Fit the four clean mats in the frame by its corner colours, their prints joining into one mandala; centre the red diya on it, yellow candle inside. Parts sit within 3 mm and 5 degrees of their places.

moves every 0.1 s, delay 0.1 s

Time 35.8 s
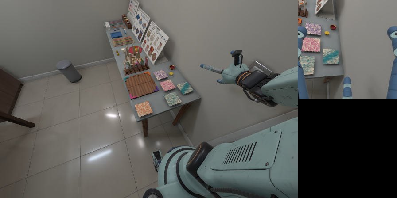C557 R589583353496541591599511500142t500418647i571541647m429541647e540505250

hold
B500501500
B499503500
B497506500
B496510500
B495514500
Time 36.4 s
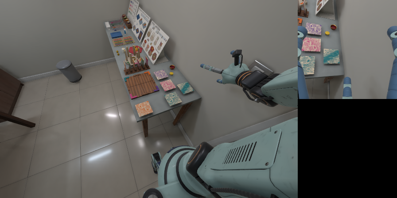C557 R589583353495541591599511500142t500418647i571541647m429541647e539505249

B494517500
B493519500
B492522499
B491524499
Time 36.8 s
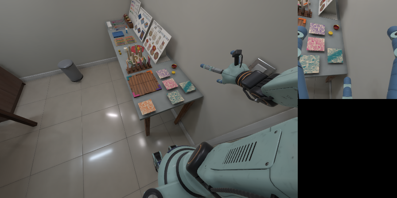C557 R589583353495541591599511500142t500418647i571541647m429541647e539505249

B490527500
B489530500
B489531500
B488533499
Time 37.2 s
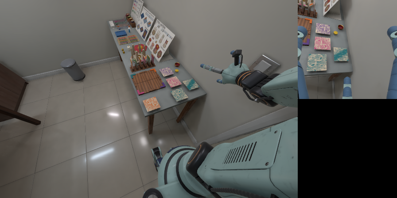C557 R589583353495541591599511500142t500418647i571541647m429541647e539505249

B487535499
B487536500
B486537500
B486538499
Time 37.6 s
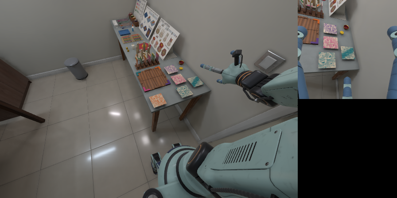C557 R589583353495541591599511500142t500418647i571541647m429541647e538505249

B486538499
B486538500
B485539500
B486539499
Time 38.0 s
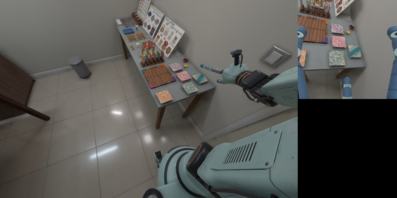C557 R589583353495541591599511500142t500418647i571541647m429541647e538505249

B486538499
B486536500
B486536500
B487535500
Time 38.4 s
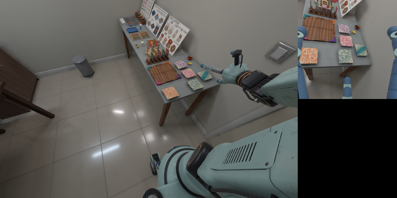C557 R589583353495541591599511500142t500418647i571541647m429541647e540505250

B488533499
B489531499
B490529500
B490527500
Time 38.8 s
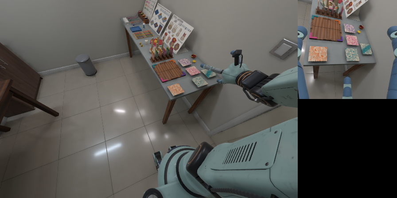C557 R589583353496541591599511500142t500418647i571541647m429541647e539505249

B491524500
B492522499
B493519499
B494515500
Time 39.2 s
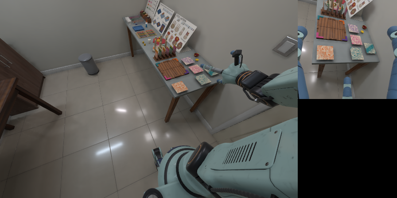C557 R589583353496541591599511500142t500418647i571541647m429541647e539505249

B495512500
B497509500
B498506500
B499503500
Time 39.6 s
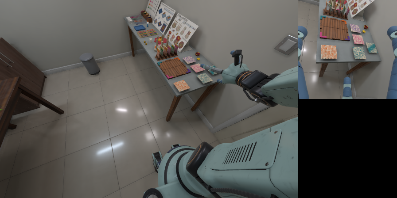C557 R589583353496541591599511500142t500418647i571541647m429541647e540505250

B501502499
B504503497
B507506494
B510509490
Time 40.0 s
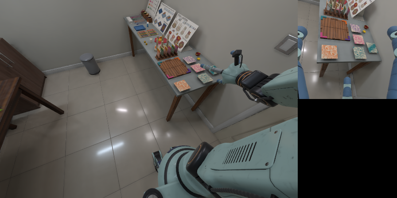C557 R589583353495541591599511500142t500418647i571541647m429541647e539505251

B514511487
B518513485
B521515482
B524518480
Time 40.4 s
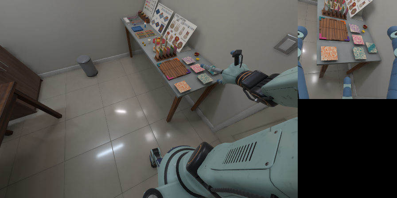C557 R589583353495541591599511500142t500418647i571541647m429541647e540505250

B527521477
B529522474
B533524471
B535526470
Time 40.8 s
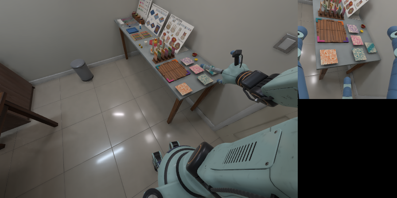C557 R589583353495541591599511500142t500418647i571541647m429541647e538505252

B538528467
B541530465
B543531463
B544532462
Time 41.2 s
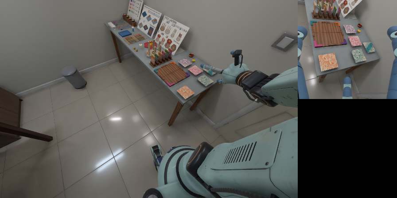C557 R589583353495541591599511500142t500418647i571541647m429541647e538505252

B547533460
B548534459
B549535458
B550536456
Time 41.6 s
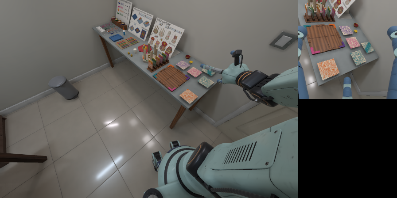C557 R589583353495541591599511500142t500418647i571541647m429541647e540505250

B551537456
B553538455
B553538455
B552537455
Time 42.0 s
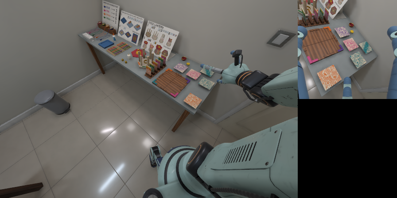C557 R589583353495541591599511500142t500418647i571541647m429541647e537505253

B552537456
B552537455
B551536456
B550536457
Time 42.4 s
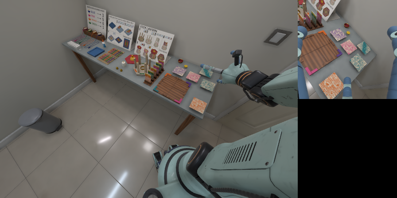C557 R589583353495541591599511500142t500418647i571541647m429541647e538505252

B549536458
B548535459
B547534460
B545532461
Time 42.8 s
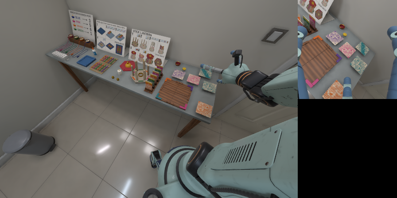C557 R589583353495541591599511500142t500418647i571541647m429541647e541505250

B543531462
B541530465
B539529467
B536527468
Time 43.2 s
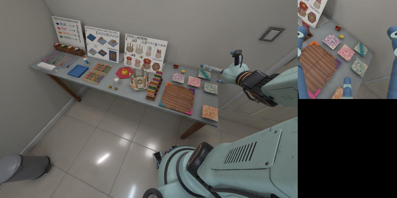C557 R589583353495541591599511500142t500418647i571541647m429541647e538505252

B533524471
B531522474
B528521476
B524518479
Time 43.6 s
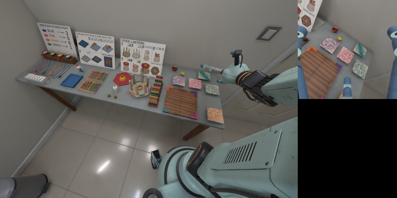C557 R589583353495541591599511500142t500418647i571541647m429541647e539505251

B522516481
B519514484
B515512487
B511509490
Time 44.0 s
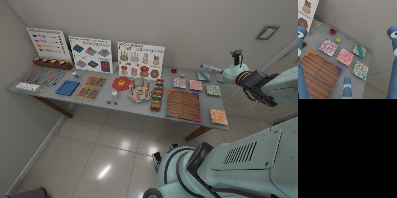C557 R589583353495541591599511500142t500418647i571541647m429541647e540505250

B508506492
B505504495
hold
hold
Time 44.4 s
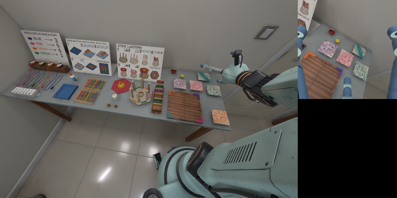C557 R589583353495541591599511500142t500418647i571541647m429541647e540505250

hold
hold
hold
R499505503497496497500t500502500i498499500m502499500
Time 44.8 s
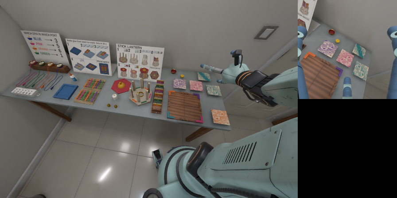C557 R589583353495541591599511500142t500418647i571541647m429541647e540505250

R498511505495492493500t500505500i496498500m504498500
R497516508492488489500i496498500m504498500
R496521511489483486500t500504500i496498500m504498500
R497525513488479483500t500503500i497498500m503498500
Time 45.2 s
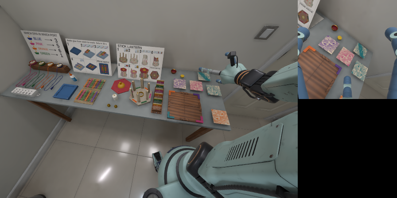C557 R587589356488550586599498514138t500423647i566538647m434538647e546504256

R497527514488477480500t500503500i497498500m503498500
R497527514488476478500t500502501i497498501m503498501
R498527514488475478500t500510502i486492503m514492503
R499527515489475478500t500502501i496498501m504498501
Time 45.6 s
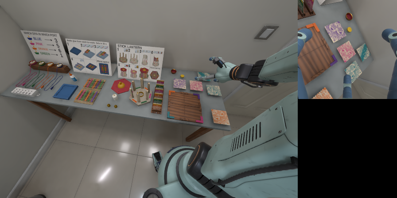C557 R586602361480570569583475550128t500427647i562536648m438536648e554506267

R499526515491475478500t500508501i489494501m511494501
R499526515492475477500t500495498i507504497m493504497
R499525515493475477500
R499525517495474476500i509505498m491505498
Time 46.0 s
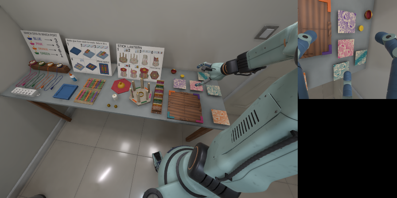C557 R585614368484585550546461580118t500430648i557533648m443533648e559509278

R500524517496474476500
R500524517496474477500
R500524519496473478500
R500523521496473479500
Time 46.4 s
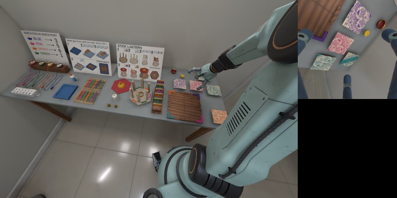C557 R586625375497591540495459591130t500427646i563536647m437536647e560514289

R500522521495472481500
R500521522492471483500
R500520524490471484500
R499520526487471484500
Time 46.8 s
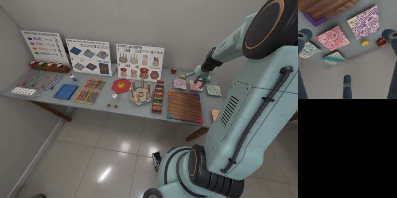C557 R586635385507595532447477581130t500427646i563536647m437536647e561522302

R497518526485472485500
R496517526482474485500
R494516526481477484500
R492516526480479482500
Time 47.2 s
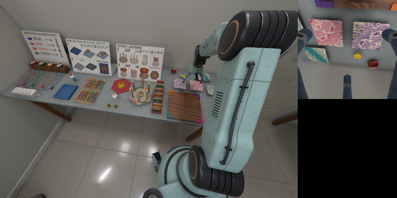C557 R585643396519597513416510553130t500427646i563536647m437536647e559536318

R491517525480482481500
R490519522483485481500
R490521519486488483500
R493520513491492488500
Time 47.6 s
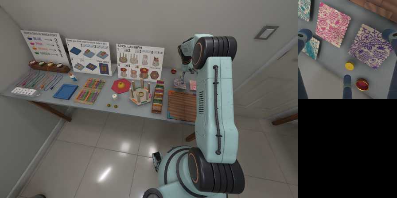C557 R581650405544589494413545523130t500427646i563536647m437536647e551558332

R496518507495496492500
R498510503
hold
R500500500
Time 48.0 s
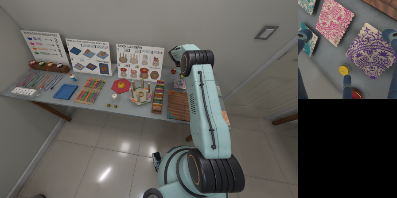C557 R580656408554584490417554514130t500427646i563536647m437536647e548565336

hold
R500501500
R498505499500499500500
R497510499
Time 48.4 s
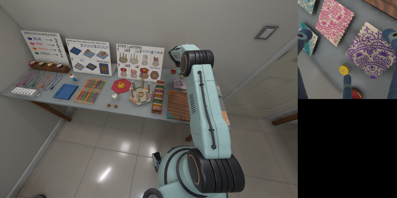C557 R580657408554584491417554514130t500427646i563536647m437536647e548565336

R498515499500499500500
R498519499500499500500
R499519500
R500517500
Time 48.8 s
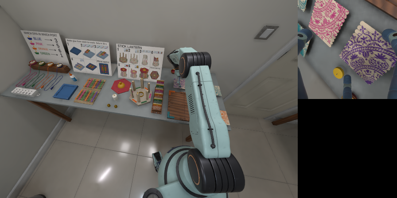C557 R579664408554584492417555513130t500427646i563536647m437536647e548569337

R500513500
R500509500
R500505500
hold
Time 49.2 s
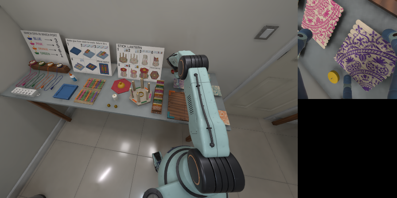C557 R579669408554584492417554513130t500427646i563536647m437536647e548572338

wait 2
Ri490494502m510494502
hold
Ri489494502m511494502
Ri488495501m512495501
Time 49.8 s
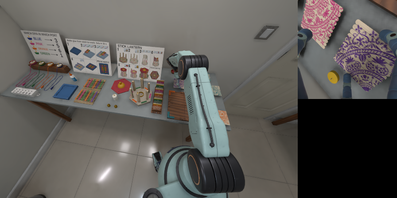C557 R579669408554584492417554513119t500427646i557531648m444531648e548572338

Ri487496501m513496501
Ri487497501m513497501
Ri487498501
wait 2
R500490499
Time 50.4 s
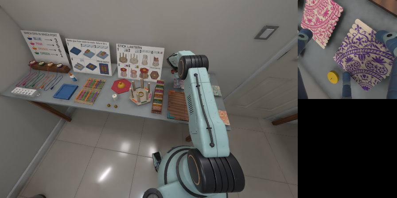C557 R579669408554584492417554513117t500427647i556530648m444530648e548572338

R501481498499498501500
R505481492498488505500
R510487486496479509500
R512489481497472510500
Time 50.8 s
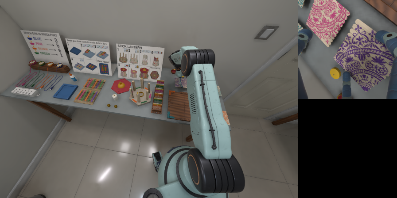C557 R582661404547588500412547492117t500427646i556530648m444530648e550559333

R512493479499469510500
R511496477500468509500
R510497476502468508500
R509498475504469506500
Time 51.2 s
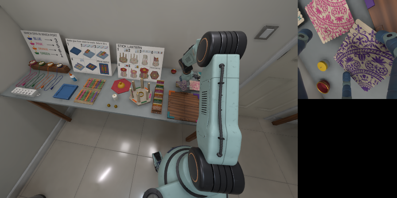C557 R586660394531593521421537451117t500427646i556530648m444530648e557541322

R509499474506470504500
R508499473508470501500
R506499471509470499500
R505501469508472497500
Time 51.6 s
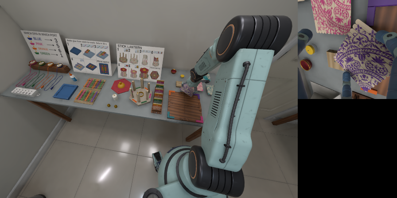C557 R589659382515589543451544425117t500427646i556530648m444530648e563530312

R505503469508473494500
R505507470508476491500
R504510473507479491500
R502514482504486494500
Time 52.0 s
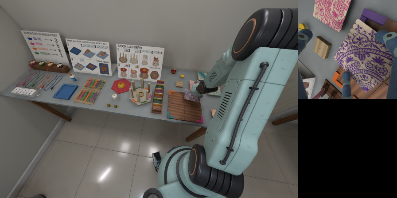C557 R591661371510583555480556420117t500427646i556530648m444530648e569528309

R501516490502493497500
R501511496
R501503499500499500500
R500500500
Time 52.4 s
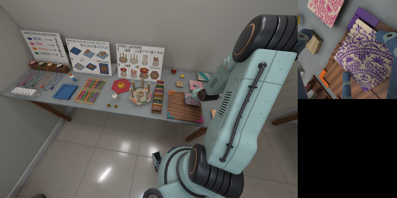C557 R591666369508581558488558420117t500427646i556530648m444530648e572531311

hold
R500501501
R501504501
R501507500501500499500
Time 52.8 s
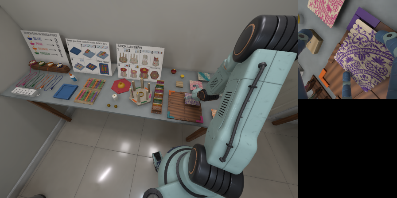C557 R591666369508581557488558419117t500427646i556530648m444530648e572532311

R501507500
R500506500
R500505500
R500504500
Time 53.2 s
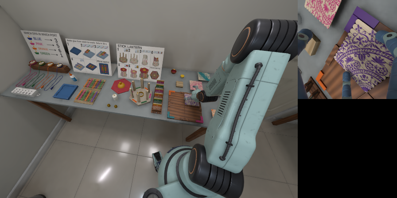C557 R592669369509581558488559420117t500427646i556530648m444530648e573534314

hold
Ri491499501
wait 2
Ri505503500m495503500
Rm493504499
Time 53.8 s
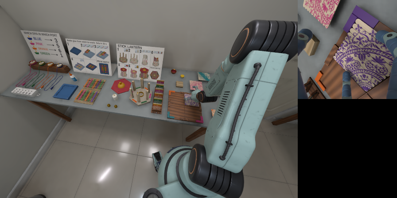C557 R592669369509581558488559420118t500427646i557530649m444530649e573535314

Ri507504499m492504499
Ri506504499m491505498
Ri503502500m490506498
Ri501500500m490507497
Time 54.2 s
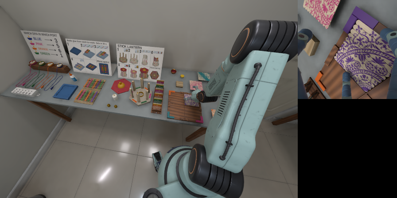C557 R592669369509581558488559420124t500427646i563534648m442531648e573535314

Ri499499500
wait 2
R499492500m490507497
R502483501500501501500
R514480505501508503500i500501500m499501499
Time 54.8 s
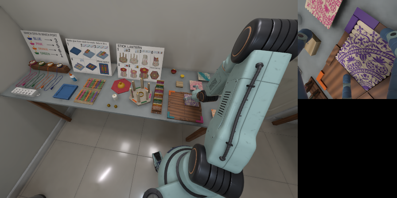C557 R592666369509581558487559420131t500427646i563534648m434537646e572532311

R528483510501517506500i500502499m505498501
R540487514501524509500m506498501
R546490516502528510500m505498500
R547494515501529509500i501501499m504498500
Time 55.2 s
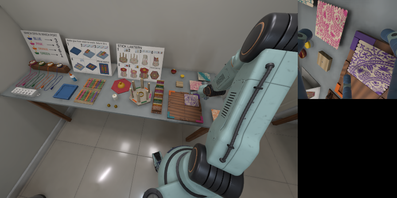C557 R611660375519582555450556434127t500426646i562535647m440534647e576530308

R547497515499529508500
R546499516498529507500
R542500515497529506500
R540499514496528504500
